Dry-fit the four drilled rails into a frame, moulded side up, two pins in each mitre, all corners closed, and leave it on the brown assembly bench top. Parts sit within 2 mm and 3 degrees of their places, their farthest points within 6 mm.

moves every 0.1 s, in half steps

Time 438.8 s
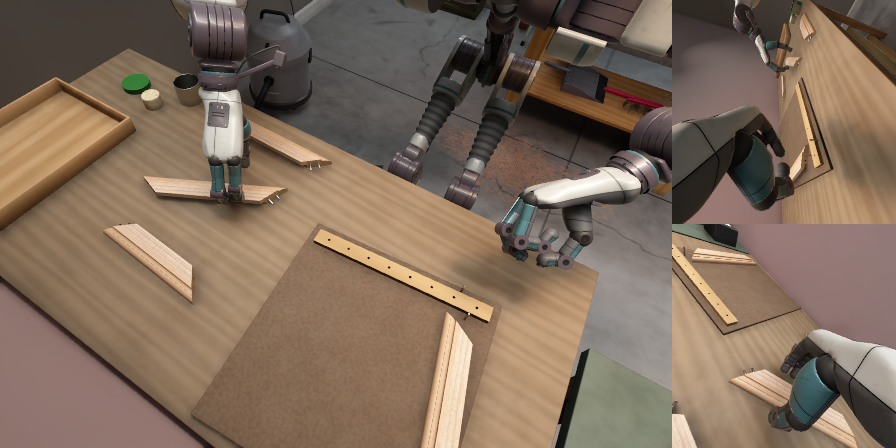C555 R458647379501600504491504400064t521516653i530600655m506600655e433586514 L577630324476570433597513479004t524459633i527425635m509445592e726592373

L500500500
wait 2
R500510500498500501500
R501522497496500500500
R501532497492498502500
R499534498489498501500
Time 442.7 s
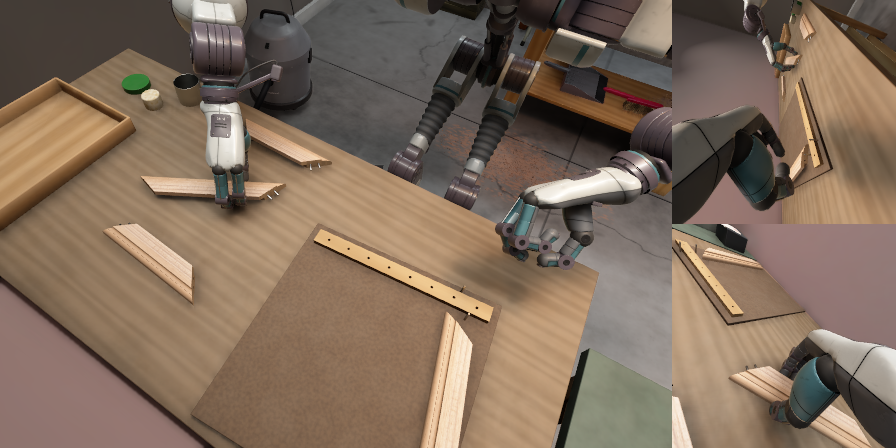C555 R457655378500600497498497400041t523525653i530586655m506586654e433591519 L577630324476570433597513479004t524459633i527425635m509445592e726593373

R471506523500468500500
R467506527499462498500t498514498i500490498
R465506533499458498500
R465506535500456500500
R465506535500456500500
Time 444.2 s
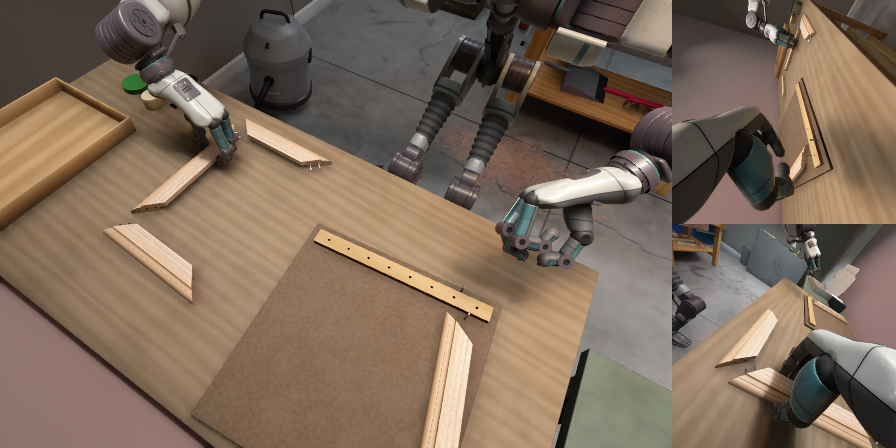C555 R440655406502600498582497443041t519525653i530585655m506587655e433599528 L577630324476570433597513479004t524459633i527425635m509445592e726593373

R496506509
hold
hold
hold
R499500503t501507499i500495499m500497499e500492500
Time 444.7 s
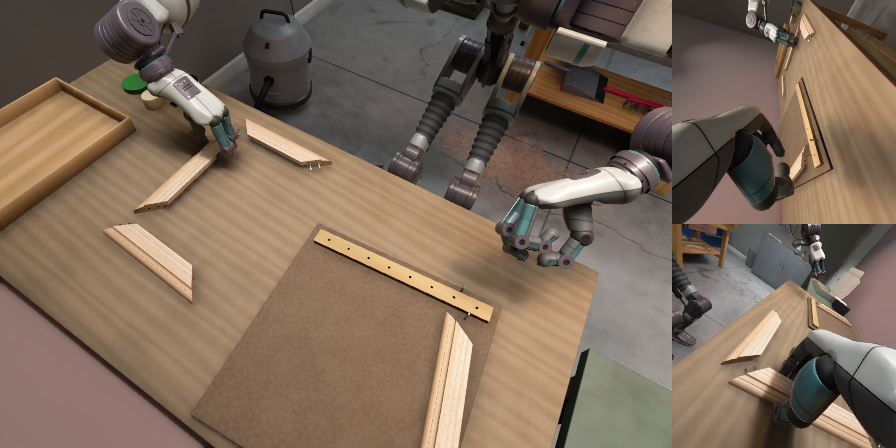C555 R440655407502600498584497446041t519525653i530585655m506587655e433599529 L577630324476570433597513479004t524459633i527425635m509445592e726593373

R499498503t500501500i500499500m500499500
R498496501t500499500i500501500m500501500
hold
Ri500501500m500501500
Rt500499500i500502500m500501500
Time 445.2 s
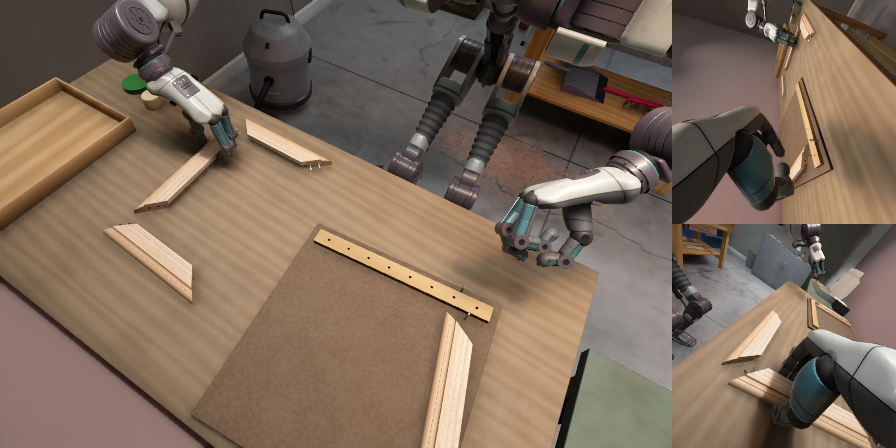C555 R439655408503600498584497446045t519523653i530587655m506588655e433598529 L577630324476570433597513479004t524459633i527425635m509445592e726593373

Rt500495500i500506500m500505500
Rt501492500i500510500m500509500
Rt501494500i500510500m500509500
Rt502498500
Rt501501500i500502500
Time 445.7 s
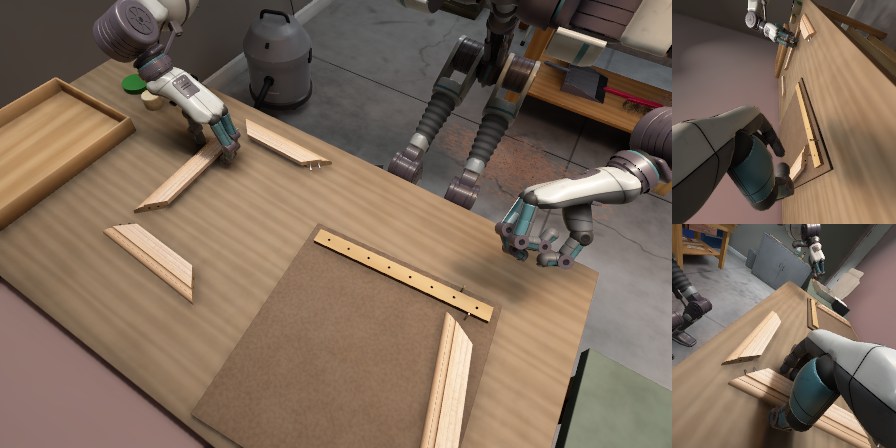C555 R439655408503600498584497446062t521516653i530598655m506598655e433598529 L577630324476570433597513479004t524459633i527425635m509445592e726593373

R500494500i500501500
R500478500t500498500i500503500m500503500
R502458499
R504440495
R515438482
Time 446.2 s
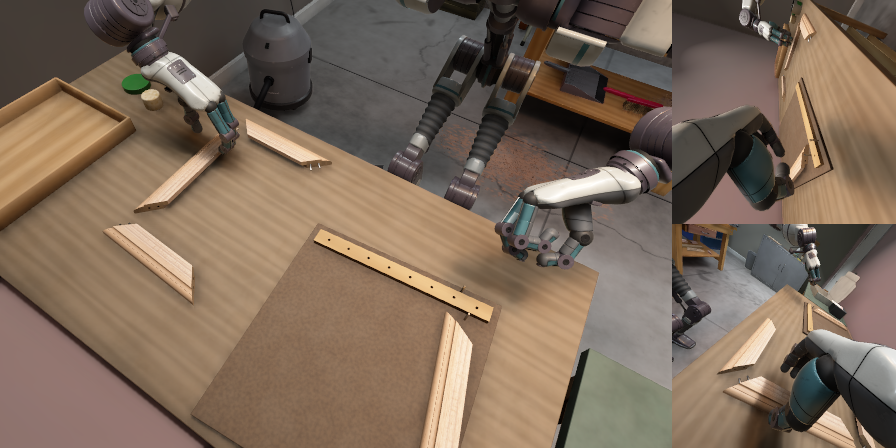C555 R440645407503600498584497446066t521515653i530601655m506601655e433596528 L577630324476570433597513479004t524459633i527425635m509445592e726593373

R539458458502498499500e496482459
R557480434502496499500e495484437
R569494421500494500500e496486431
R572498419500494500500e499486428
R573502421500494500500e501494422
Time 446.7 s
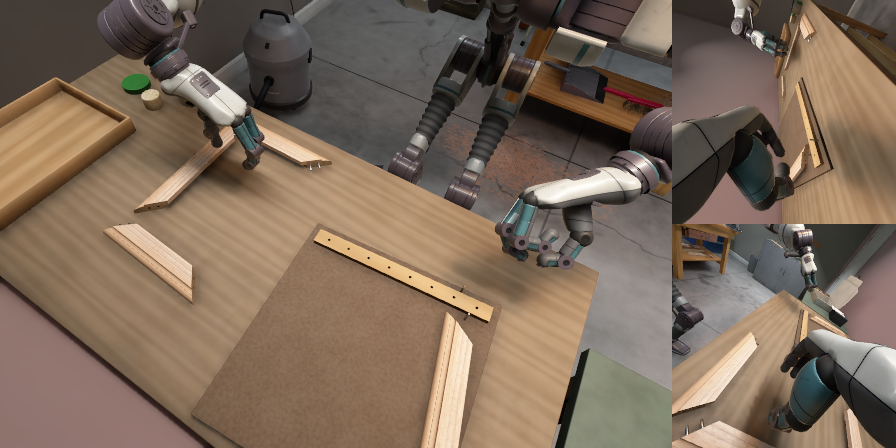C555 R455641391503600499586497449066t521515653i530601655m506601655e433592513 L577630324477570433597513479004t524459633i527425635m509445592e726592373

R572502419e503494423
R572502419498496501500e507494417
R572496419498494501500e510492419
R575500420499494498500e514492417
R572500419499496498500e517494415
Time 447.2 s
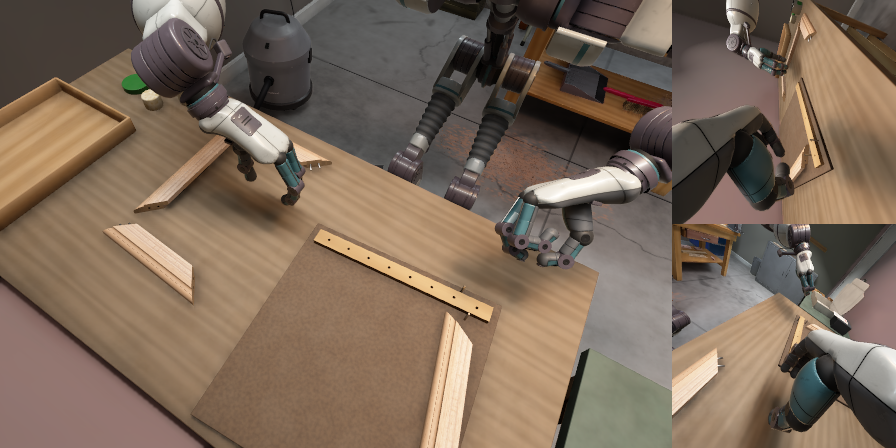C555 R476641368503600499588497453066t521515653i530601655m506601655e435590490 L577630324477570433597512479004t524459633i527425635m509445592e726592373

R572502419498496501500e521496413
R572500419498496501500e525494413
R573500421498494501500e530494413
R573498421497494499500e533498411
R573502421e537502409
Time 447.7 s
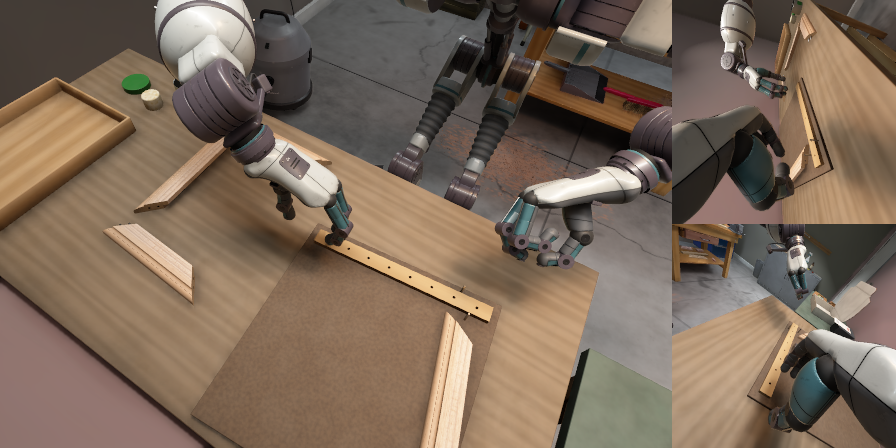C555 R496641347503600499590497458066t521515653i530601655m506601655e443589467 L577630325477570433597512479004t524459633i527425635m509445592e726592373

R572504419500496500500e542500411 Le499502498
R572498419498494501500e548498412
R575498420e551498415
R573502421498496501500e558498414
R572500419498494501500e563500415
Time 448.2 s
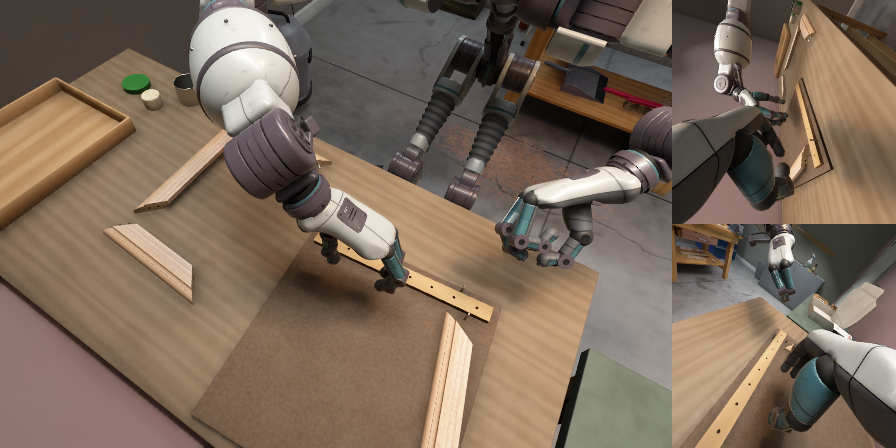C555 R514641328503600499592497461066t521515653i530601655m506601655e457588443 L577630324477570433597512479004t524459633i527425635m509445592e726592373

R572500419e567502418
R572504419499496498500e572508419
R572498419499496498500e579506420
R573500421498494501500e588504420
R573500421e595502423
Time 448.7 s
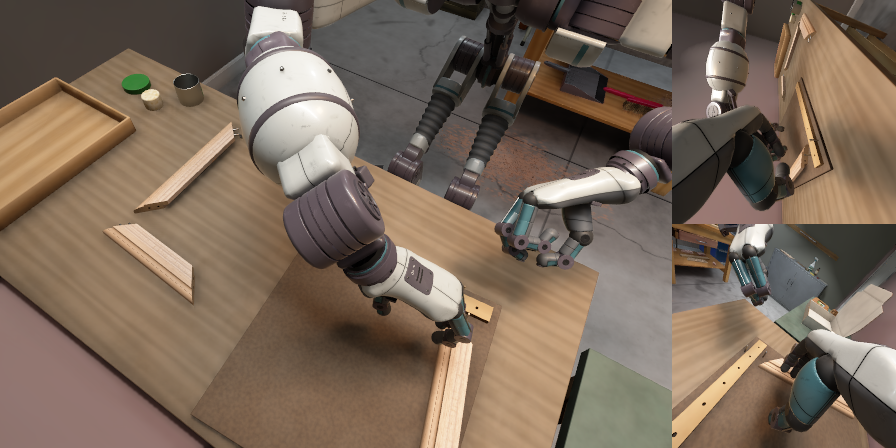C555 R535641305504600500594496466066t521515653i530601655m506601655e478590421 L577630324477570433597512479004t524459633i527425635m509445592e726593373

R569500426498496501500e597508431
R557500437498496501500e591506441
R544500451
R529498466498498501500
R517500481
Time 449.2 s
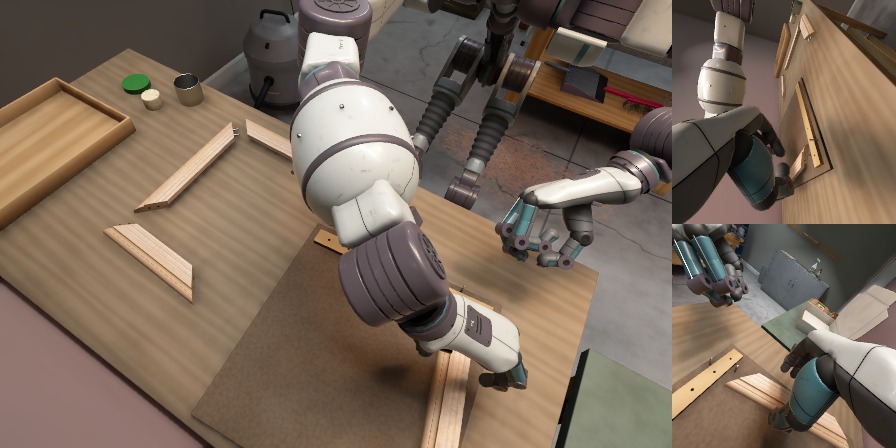C555 R547641292504600500595496469066t521515653i530601655m506601655e501591406 L577630324477570433597513479004t524459633i527425635m509445592e726592373

hold
R499500498
hold
R500500500
hold
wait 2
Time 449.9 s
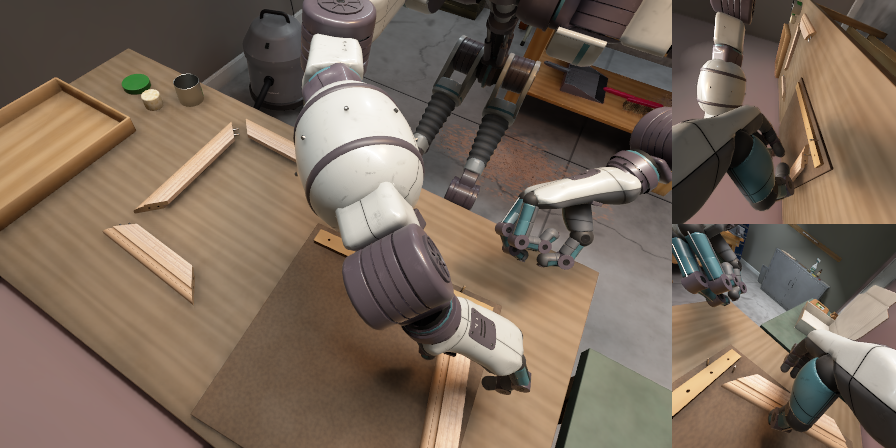C555 R548641291504600499595496469066t521515653i530601655m506601655e502592406 L577630324476570433597513479004t524459633i527425635m509445592e726593373

R499518498
R498538496
R498552496
R499552498
R502538499e496514502
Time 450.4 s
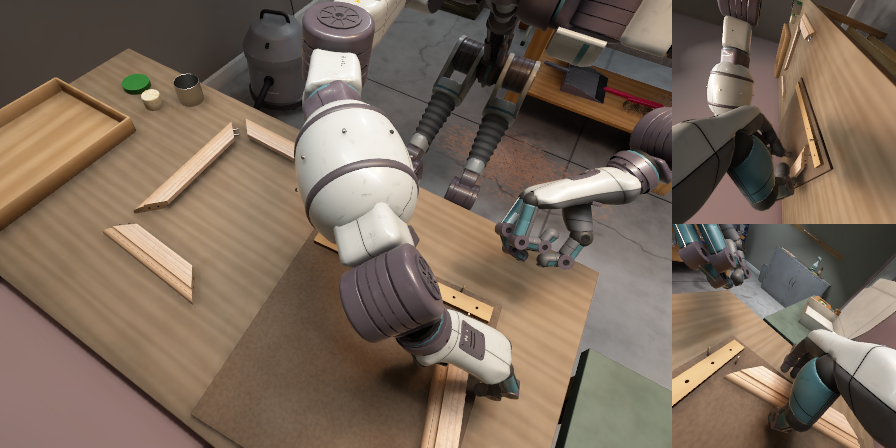C555 R548650291504600499595496469066t521515653i530601655m506601655e502597405 L577630324476570433597513479004t524459633i527425635m509445592e726593373

R500522500e497504504
R500508500
hold
hold
Rt501500500
hold
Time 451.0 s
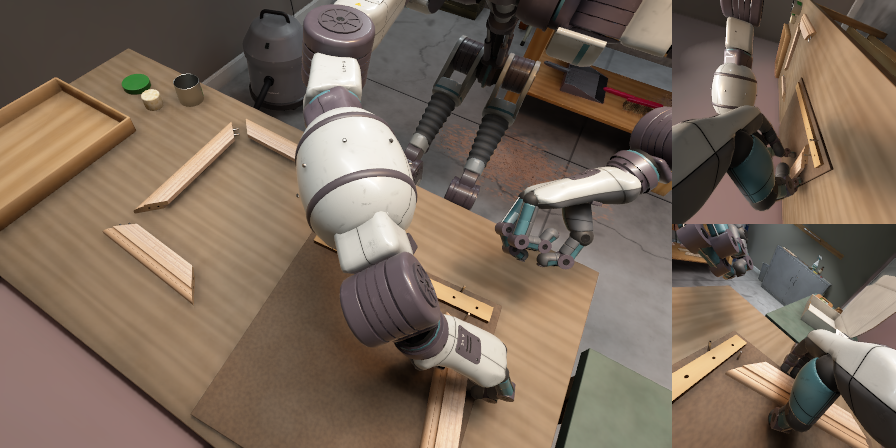C555 R548653291503600499595497469066t521514653i530601655m506601655e502598405 L577630324476570433597513479004t524459633i527425635m509445592e726593373

hold
R503500501500504500500t500504500i500497500m500496500
R504500500500506500500t500505500i500495500m500494500
hold
Rt500504500i500495500m500494500
Rt500504500i500494500m500494500
